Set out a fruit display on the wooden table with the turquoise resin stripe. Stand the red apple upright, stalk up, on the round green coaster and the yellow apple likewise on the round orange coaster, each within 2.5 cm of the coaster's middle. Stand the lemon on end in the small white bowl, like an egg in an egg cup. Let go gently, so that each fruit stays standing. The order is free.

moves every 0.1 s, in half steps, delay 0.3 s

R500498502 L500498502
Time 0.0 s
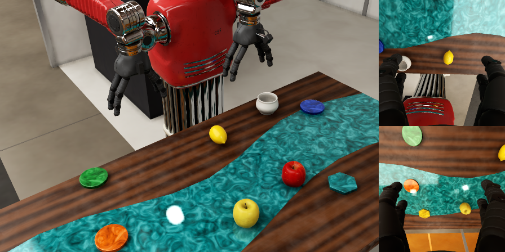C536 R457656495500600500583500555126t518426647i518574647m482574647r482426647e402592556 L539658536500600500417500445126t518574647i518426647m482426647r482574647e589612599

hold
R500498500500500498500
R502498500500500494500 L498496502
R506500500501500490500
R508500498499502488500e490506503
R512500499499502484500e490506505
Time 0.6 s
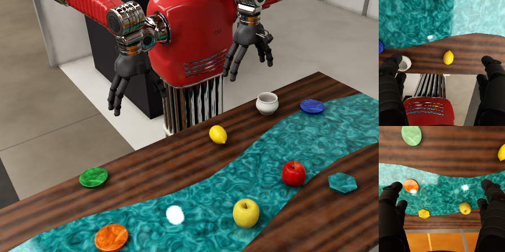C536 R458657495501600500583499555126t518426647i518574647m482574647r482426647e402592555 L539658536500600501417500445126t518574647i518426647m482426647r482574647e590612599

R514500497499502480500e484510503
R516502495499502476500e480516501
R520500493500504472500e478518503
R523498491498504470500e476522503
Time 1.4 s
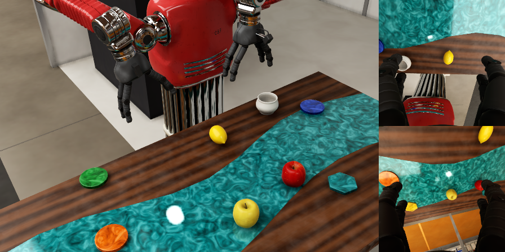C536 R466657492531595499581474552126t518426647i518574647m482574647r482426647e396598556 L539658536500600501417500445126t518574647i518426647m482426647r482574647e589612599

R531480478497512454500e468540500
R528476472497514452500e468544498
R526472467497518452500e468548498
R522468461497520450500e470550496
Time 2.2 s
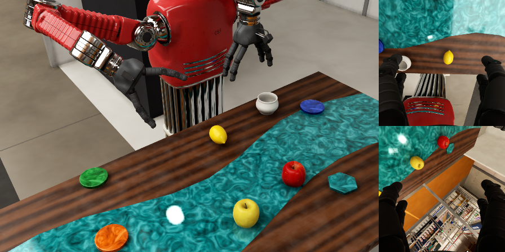C536 R479648480582556485557428540126t518426647i518574647m482574647r482426647e383614556 L539658536500600500417500445126t518574647i518426647m482426647r482574647e589612599

R494476438507534450500e483566489
R488484435509534452500e487566487
R484496433513536455500e493568482
R484510429519540455500e499572476
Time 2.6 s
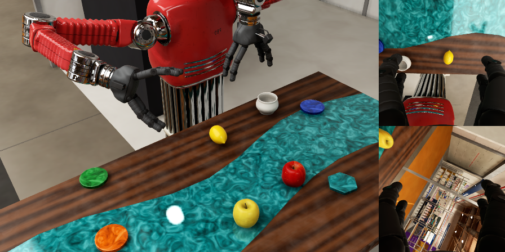C536 R481641468591523467533410528126t518426647i518574647m482574647r482426647e378626554 L539658536500600501417500445126t518574647i518426647m482426647r482574647e590612599

R486524431524540461500
R490542435528538466500
R497556444534536470500
R509574450540532474500
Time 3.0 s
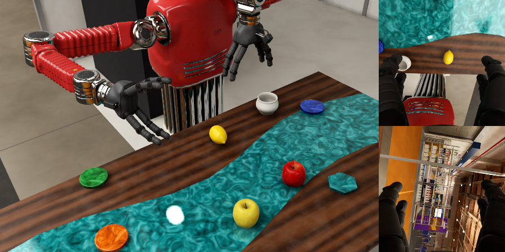C536 R477641452583500444507401511126t518426647i518574647m482574647r482426647e377640550 L539658536500600500417500445126t518574647i518426647m482426647r482574647e589612599

R522590461543530480500
R537600476547526489500e536562462
R550610493550520495500e542554460
R565614512554514501500e546546459
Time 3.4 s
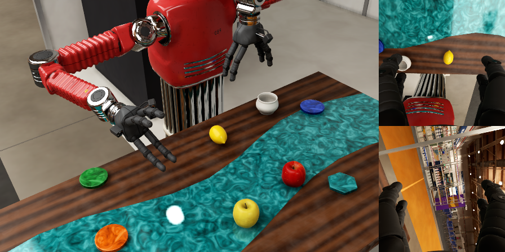C536 R477653441569501427489401488126t518426647i518574647m482574647r482426647e380654544 L539658536500600500417500445126t518574647i518426647m482426647r482574647e589612599

R576618530556508507500e553542457
R589618551555500513500e561542455
R594612571555492521500e565536458
R597608590552484529500e575528454
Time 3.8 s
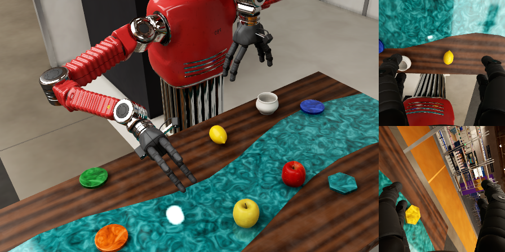C536 R489680440557530424481414452126t518426647i518574647m482574647r482426647e389666536 L539658536500600501417500445126t518574647i518426647m482426647r482574647e589612599

R594598602548474539500e583520453
R584586603541460546500e589512453
R569566592533450550500e589500457
R550546569523444547500e582490463
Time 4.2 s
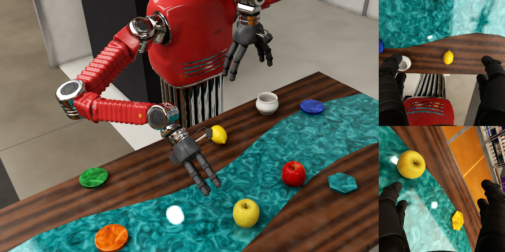C536 R509706456553566446500437422126t518426647i518574647m482574647r482426647e403674527 L539658536500600500417500445126t518574647i518426647m482426647r482574647e589612599

R532528540512446539500e572486470
R521518515504448530500e559484477
R514510499501450524500e553482481
R511504491499452522500e547480485
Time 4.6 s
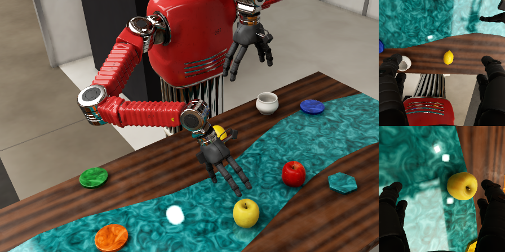C536 R522720475538590479548462421126t518426647i518574647m482574647r482426647e421674518 L539658536500600500417500445126t518574647i518426647m482426647r482574647e589612599

R507500486499456520500e545478487
R503496482497456516500e541478488
R501494480497458514500e537478490
R501490478497458514500e537476492
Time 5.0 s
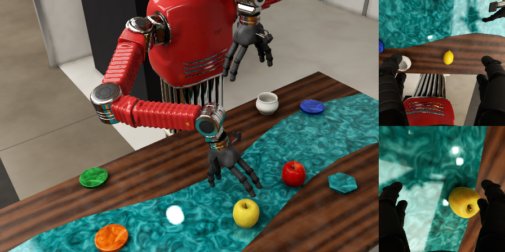C536 R524723475526596491578473444126t518426647i518574647m482574647r482426647e433671514 L539658536500600501417500445126t518574647i518426647m482426647r482574647e589612599

R501488478497458512500e537474492
R499484478497460510500e532474494
R499482480499462510500e534476496
R499480480499462510500e536476496
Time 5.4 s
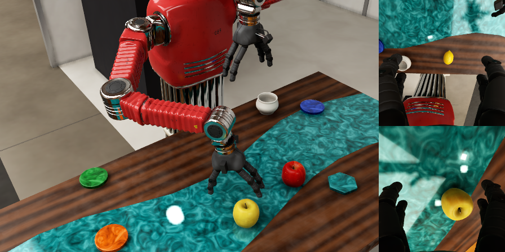C536 R525722471519598496593481468126t518426647i518574647m482574647r482426647e441666512 L539658536500600501417500445126t518574647i518426647m482426647r482574647e589612599

R501480482499464510500e532474500
R499478482500466508500e534474498
R499476482500468506500e534474498
R501476484500472506500e534474500
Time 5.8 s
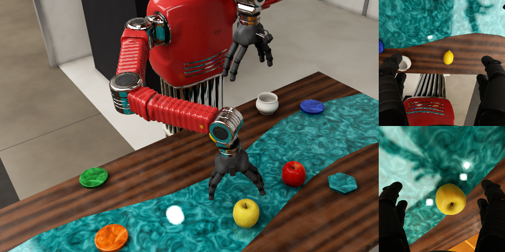C536 R525719466512599500599488499126t518426647i518574647m482574647r482426647e448660511 L539658536500600501417500445126t518574647i518426647m482426647r482574647e589612599

R503476484500474506500e538472500
R505478484502480506500e542472504
R507480484502488506500e546474505
R509482486500496506500e540478506
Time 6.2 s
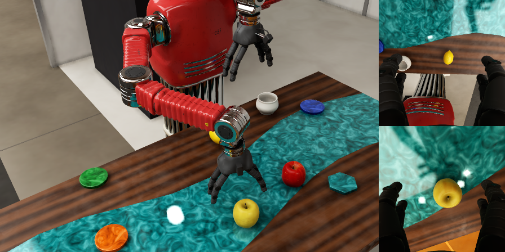C536 R525715462506600503597493522126t518426647i518574647m482574647r482426647e455655511 L539658536500600501417500445126t518574647i518426647m482426647r482574647e589612599

R509490490500504504500e534486506
R511492491498510502500e534484504
R513494491498512502500e532488508
R512496493498514502500e530490508
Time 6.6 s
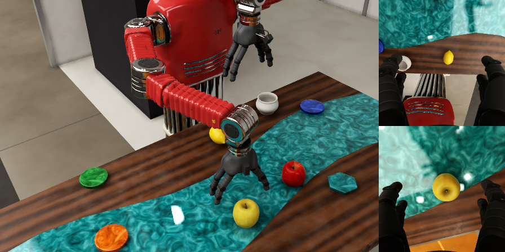C536 R526712459502600504596497529126t518426647i518574647m482574647r482426647e464649512 L539658536500600501417500445126t518574647i518426647m482426647r482574647e589612599

R508498494498516502500e522494505
R506498494498516502500e520498505
R506496494498514502500
R508496496496512502500
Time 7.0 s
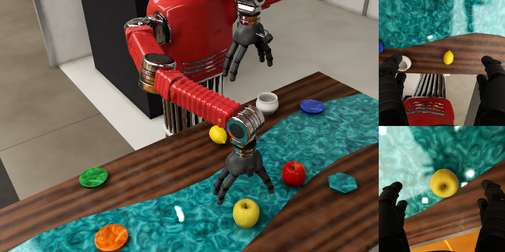C536 R529711456501600503598499520126t518426647i518574647m482574647r482426647e471647514 L539658536500600501417500445126t518574647i518426647m482426647r482574647e589612599

R506496496496510500500
R504496498498508500500e512496503
R502496498498506500500e510492503
R502496500
